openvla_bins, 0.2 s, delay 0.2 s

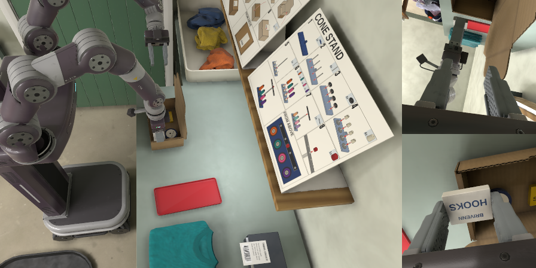R -166 -5 1147, -4 55 83, -22 -82 53, 55. L -167 -288 1161, 11 99 -5, 97 -10 20, 43. Base. Camera 1075, 7 -55 -83

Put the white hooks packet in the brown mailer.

121 114 153 128 128 128 141 128 128 128 128 128 128 115 128 128 128
